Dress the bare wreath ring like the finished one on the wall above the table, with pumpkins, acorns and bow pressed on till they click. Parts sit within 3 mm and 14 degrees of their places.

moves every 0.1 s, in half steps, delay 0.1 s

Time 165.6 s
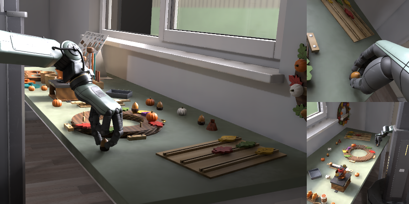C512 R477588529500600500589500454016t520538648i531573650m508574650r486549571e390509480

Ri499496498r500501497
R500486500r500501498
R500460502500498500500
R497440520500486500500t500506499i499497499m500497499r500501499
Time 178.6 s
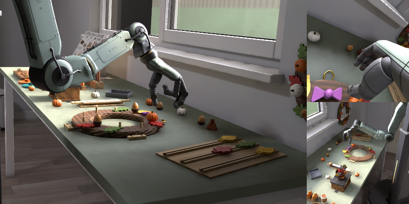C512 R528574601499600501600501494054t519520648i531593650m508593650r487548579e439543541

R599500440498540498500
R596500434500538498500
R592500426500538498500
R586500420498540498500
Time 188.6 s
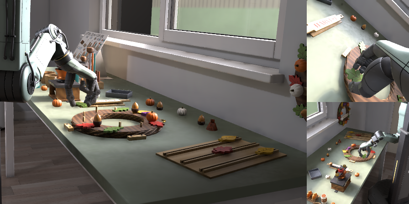C512 R445578612500600500586500551035t520528648i530582650m508583650r486551567e418547511

hold
hold
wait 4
R500508498
R500516498
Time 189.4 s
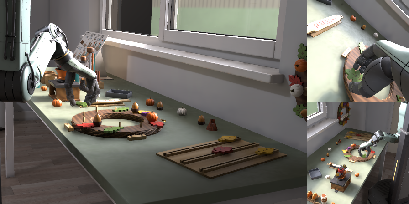C512 R445579612500600500586500551035t520528648i530582650m508583650r486551567e418547510

R502516498
R502512500
R500510500
R500510500
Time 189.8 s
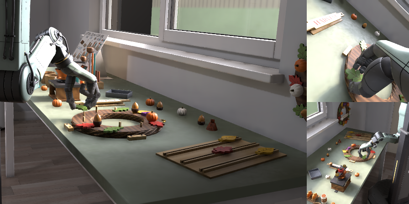C512 R446582612500600500586500551035t520528648i530582650m508583650r486551567e418547509

R500510500
R500508500
R500504500
hold
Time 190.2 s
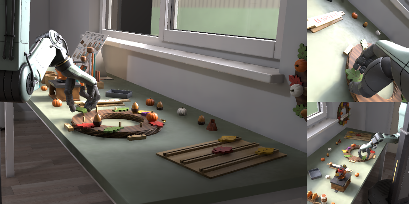C512 R446584612500600500586500551035t520528648i530582650m508583650r486551567e418547509

hold
R500504500t500508498i500496499m500496499
R500508500t501500500i500499500m500499500
R500510498t500501500
R500508498m500499500
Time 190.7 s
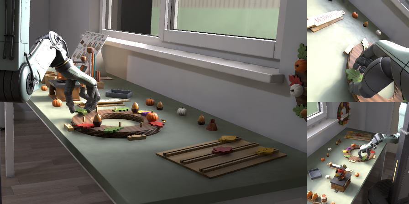C512 R446585612500600500586500551037t520526649i531582650m508583650r486551567e418546509

Ri500499500
hold
hold
Rt500499499i499503499m500503499
Rt500497499i499505499m500505499
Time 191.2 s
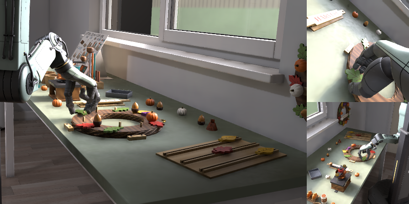C512 R446585612500600500586500551038t520526649i531583650m508584650r486551567e418546508

Ri499505500m500505500
Rt500498500i500504500r500499502
Rt500500501i501501500m500501500r500499506
Rm500499500r500499506
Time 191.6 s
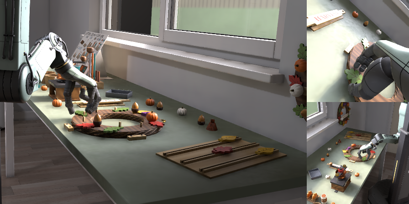C512 R446585612500600500586500551046t519524648i530588650m508588650r487550569e418546508

R500496500r500499506
R500488500r500498506
R500478500r500499505
R500468500r500499504
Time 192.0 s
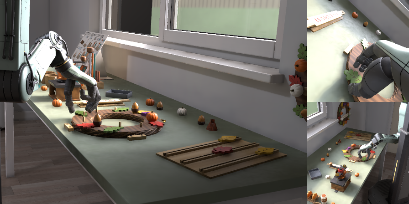C512 R446583612500600500586500551045t520524649i531588650m508587650r487548577e418546509

R500462502r500500502
R500462500
R500472500
hold
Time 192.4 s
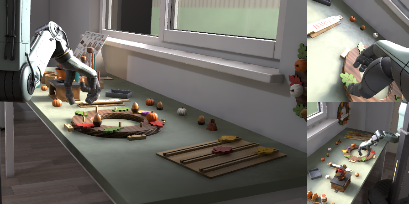C512 R446575612500600500586500551045t520524649i531588650m508587650r487548579e418547511

R500498500
hold
hold
R516478492500504500500t500497500i500503500m501504500
R537458479500512500500t500495500i500505500m501506500
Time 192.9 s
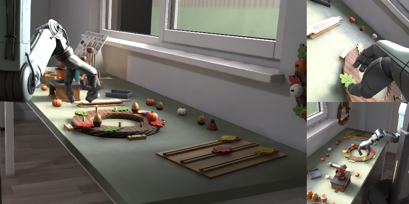C512 R447573611500600500586500550046t520524649i531588650m508588650r487548579e418547512

R569468464500520500500m500505500
R597488450500528500500
R609498441498532500500
R611500439498532500500
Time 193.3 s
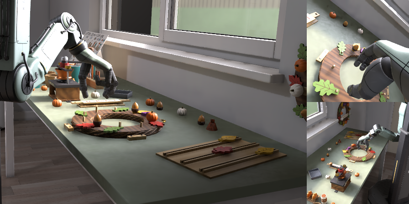C512 R466569601499600500595501533055t519519649i531593650m508593650r487548579e416547512

R611502441500532498500
R611500441500532496500
R611500441498532496500
R611500441498532498500
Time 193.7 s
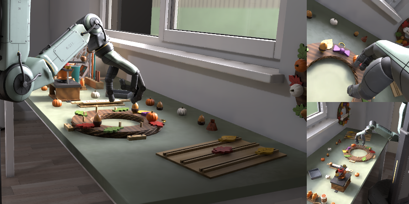C512 R491569588499600500600501509055t519519649i531593650m508593650r487548579e416547517

R611500441498532498500
R611502441498534496500
R611500441498534496500
R611500441498532498500
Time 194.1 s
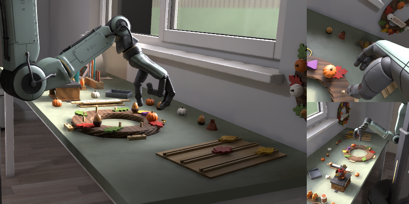C512 R515569575499600500599501484055t519519649i531593650m508593650r487548579e424547526

R613500441498532498500
R613500441498532498500
R611500441498532496500
R611500443498532496500
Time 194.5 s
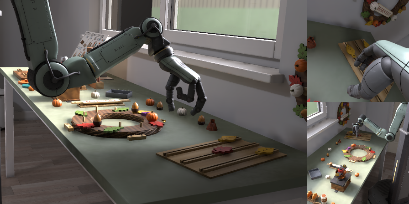C512 R540569561499600500592501460055t519519649i531593650m508593650r487548579e441544533

R611498443498532498500
R613498441500532498500
R613500441500532498500
R609502443498532498500
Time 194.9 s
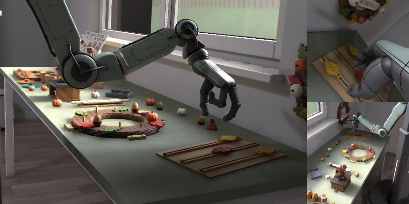C512 R565569548498600501579502439055t519519649i531593650m508593650r487548579e461537536

R599506449498528496500
R587514456498524496500
R569526464498520498500
R545544477500514498500
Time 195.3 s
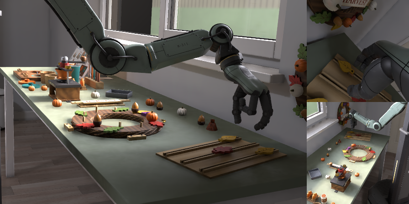C512 R584573538498600500566501425055t519519649i531593650m508593650r487548579e479526537

R524546491500506496500
R508524500
R500504502
hold
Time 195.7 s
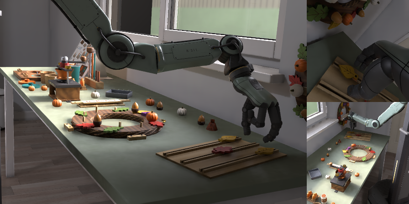C512 R587578536500600500564500423055t519519649i531593650m508593650r487548579e481525537

hold
hold
hold
R502500502
hold
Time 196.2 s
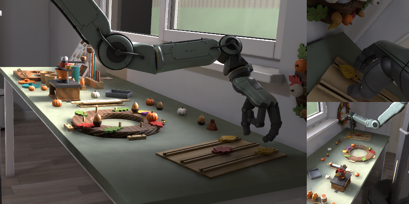C512 R587579537500600500564500423055t519519649i531593650m508593650r487548579e481525537

hold
hold
R514508492500502500500t500503500i500497500m500497500
R530516485t500505499i500499500m500499499
R530522485t500510499i500497500m500497499r500500498
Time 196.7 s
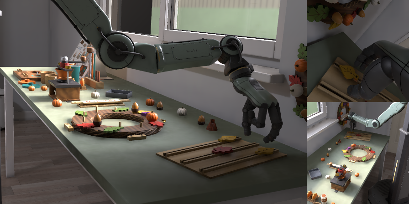C512 R589580535500600500563500423052t519521649i531591650m508592650r487548579e484522536

R520526491t500501500m500498500r500500501
R508526496t500503500i500498500m500498500r500500499
R500522500t500496501m500500501r500500501
R498522500t500497500
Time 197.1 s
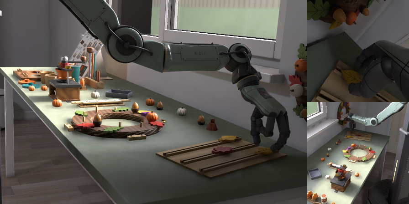C512 R593585534500600500563500423045t519526648i531589650m508590649r487548579e487519536

R500520500
R500512500
R500504500
hold
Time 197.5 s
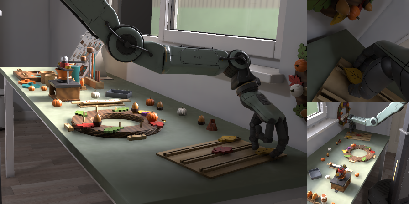C512 R593589534500600500563500423048t519523648i531589650m508590650r487548579e487519536

hold
Rt500502500i500499500m500498499
Rt500505500i500496500m500494499
Rt500508500i500492500m500491500
Rt500510500i500490500m500490500
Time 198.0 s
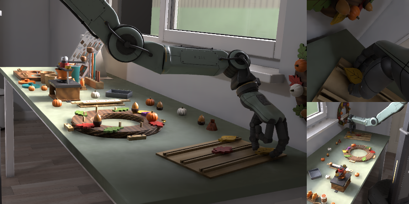C512 R593589534500600500563500423042t519526648i531587650m508586649r487548579e487519536

Rt500503500i499500500m500501500
Rt501509498i499499499m500500498r500500497
Rt502515496i499497498m500497497r500500496
Rt501513497i499494499m500494498
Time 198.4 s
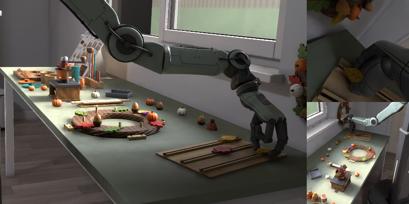C512 R593589534500600500563500423038t519529648i531585650m508585649r487548578e487519536

Rt501513497i499491498m500492498r500500497
Ri499491499r500500497
Rr500500497
Rr500501497
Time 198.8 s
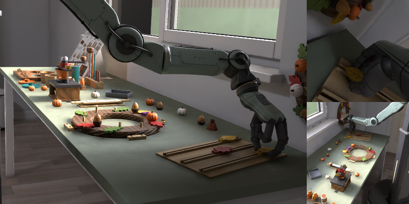C512 R593589534500600500563500423036t520530648i531585650m508584649r487549574e487519536

Rr500501497
R500496500
R500474500r500501497
R496448504
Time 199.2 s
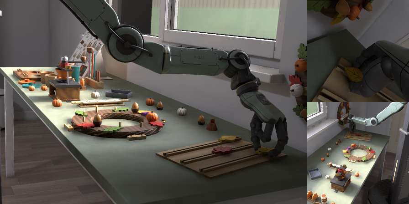C512 R593588534500600500563500423036t520529648i531585650m508584649r487550570e487520536

R487432520500494500500
R475426539500484500500r500502499
R459438559500476502500
R442462579500468502500
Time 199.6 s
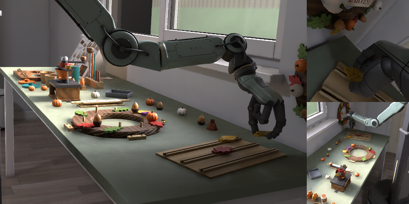C512 R589573540501600500569500428036t520529648i531585650m508584649r487551568e480525538

R428484590500462502500
R420496592500460502500
R416500588500460500500
R412500584502460500500
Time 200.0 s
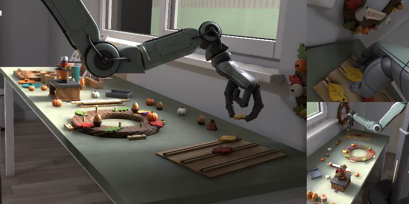C512 R573569559500600500587500451036t520529648i531585650m508584649r487552568e464534540

R410502578502460502500
R406502574500460502500
R402502570500458502500
R398502567500458502500
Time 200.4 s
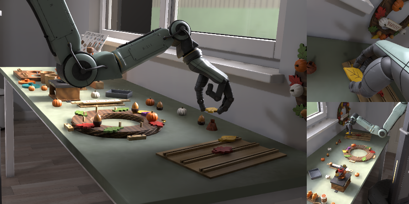C512 R552569576501600499598499479036t520529648i531585650m508584649r487552568e448541539

R395502561502458502500
R391502553502458502500
R389502547502458502500
R387502541500458502500
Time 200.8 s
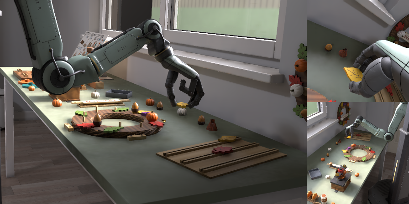C512 R529569589501600500599499511036t520529648i531585650m508584649r487552568e433546533

R385502535500458502500
R383502529502458504500
R380500521502458504500
R380500513500458502500
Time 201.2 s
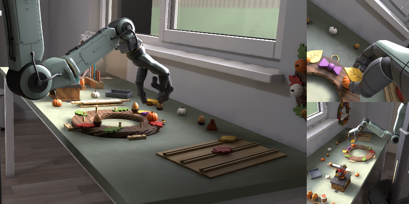C512 R503569596501600500591499542036t520529648i531585650m508584649r487552568e420547522

R380502505500456502500
R380502499500456502500
R380502491500456502500
R380502483502456504500t500513497m500493499
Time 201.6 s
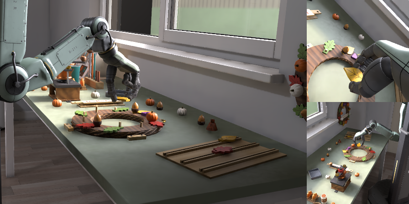C512 R476569597501600499572499569036t520529648i531585650m508584649r487552568e408546507

R383508475502456504500
R387516469500458502500
R413530472500466502500
R450548481500480504500
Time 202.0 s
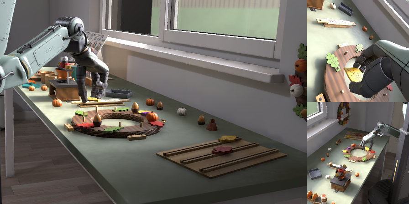C512 R451571591501600500546499589036t519529648i531584650m508584650r487552568e401540489

R478542491500492504500
R492520498
hold
hold
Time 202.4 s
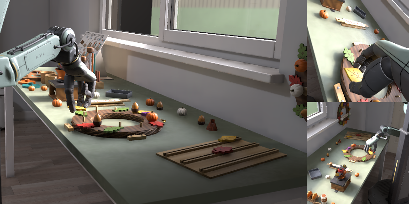C512 R446578589500600500541500591036t519529648i531584650m508584650r487552568e399539485

hold
hold
R500510498
R498518496
R496516496500502500500
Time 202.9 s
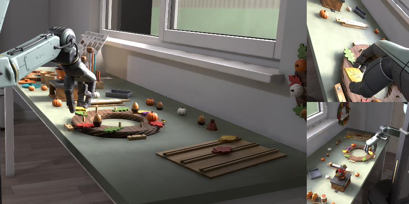C512 R446579589500600500541500591036t519529648i531584650m508584650r487552568e399538484

R498512498
R500512500
R500510500
R500508500
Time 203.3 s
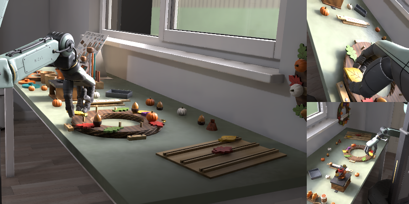C512 R446582588500600500542500591036t519529648i531584650m508584650r487552568e399538483

R500508500
R500506500
hold
hold
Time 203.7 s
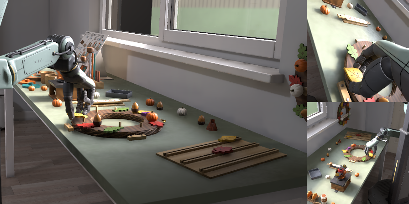C512 R446584588500600500542500591036t519529648i531584650m508584650r487552568e399538483

R500504500t501510498i499494498m500495498
R500508500t500503500i500498500m500498500
R500508500t500501500i500500501m500499500
R500506500t500501500i500500501m500499500
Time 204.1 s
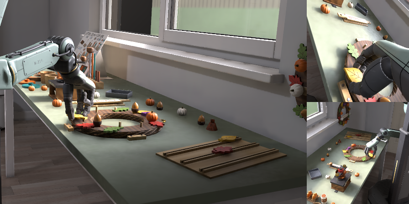C512 R446585588500600500542500591038t519528649i531585650m508585650r487552568e399538483

Ri500499500m500499500
Ri500499499
hold
Rt500503499
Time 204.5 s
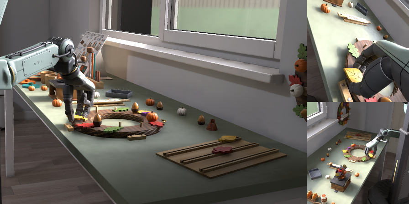C512 R446585588500600500542500591039t519527649i531585650m508585650r487552568e399538483

Rm500499499
Ri499498500
Rt500504499m500498499
R500500498t501504500i499497499m500497499r500496512
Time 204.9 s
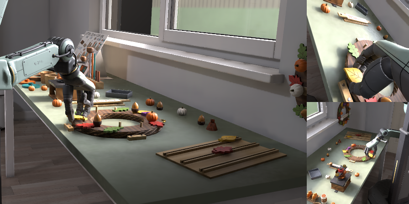C512 R446585588500600500542500591038t519528648i531585650m508585650r487552568e399538483

Rt501509499i500495499m500495499r500497509
Rt502515497i499492498m500492498r500499503
hold
Rt501513498i499493499r500500497
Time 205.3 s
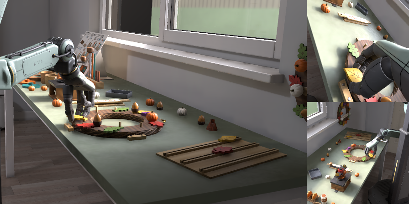C512 R446585588500600500542500591036t519529648i531584650m508584650r487550574e398538483

Rt500506499i500497499m500497499r500499500
Rt500499500i501500500m500501500r500500502
Ri500501500
Rt500499500m500501500
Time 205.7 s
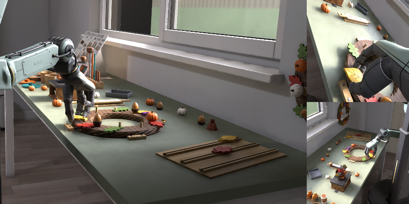C512 R446585588500600500542500591039t519527648i531585650m508585650r487549575e398538483

Ri499501500m500501500
Rt500499500i500502500m500501500
Rt500497500i500504500m500503500
Ri500503500
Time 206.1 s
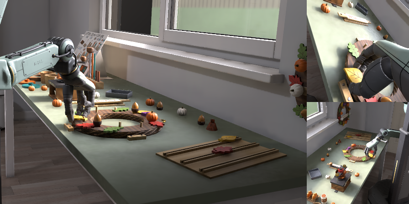C512 R446585588500600500542500591042t519526648i531587650m508587650r487549575e398538483

Rr500499502
Rm500501500r500499503
Rr500499503
Rr500500502
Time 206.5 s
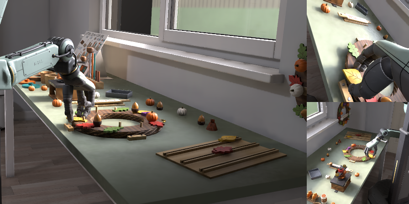C512 R446585588500600500542500591046t519524648i531589650m508589650r487548578e398538483

Rt501500500
Rr500500501
hold
R500484500t500496500i500503500m500503500
R500458500t500493500i500506500m500506500
R518440506500508500500t500494500
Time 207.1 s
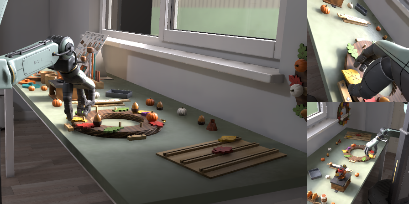C512 R446581588500600500542500591053t519520649i531592650m508592650r487548580e399538483

R552430513500524500500
R584442516500538500500
R608472515500548500500
R620492507498552500500
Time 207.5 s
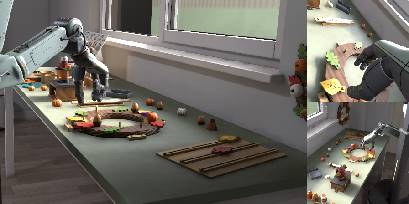C512 R463570591499600501564500577059t519517649i531595650m508595650r487548580e402543498

R622498497498554498500
R622500489498554498500
R622500479500554498500
R619500471500554498500
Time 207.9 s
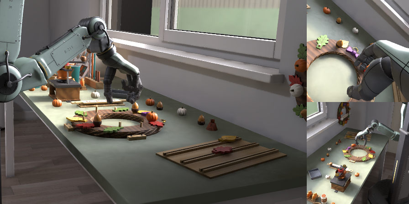C512 R490569589499600501589501545059t519517648i531595650m508595650r487548580e411547514

R615500463498554498500
R613500453498554498500
R611500445498552498500
R606500437498552496500
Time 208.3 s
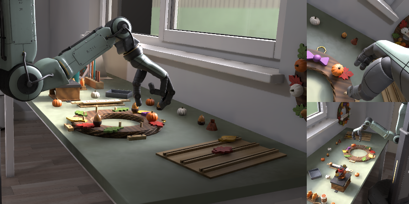C512 R515569579499600501600501506059t519517649i531595650m508595650r487548580e423547525

R600500429498554496500
R596500424498554498500
R592500418498554498500
R586502412498554498500
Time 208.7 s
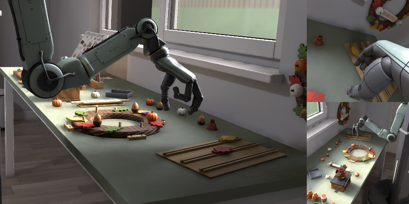C512 R536569562499600501594501466059t519517649i531595650m508595650r487548580e436545531

R580502408498552498500
R572504404498552498500
R566514402498552498500
R550530419498542500500
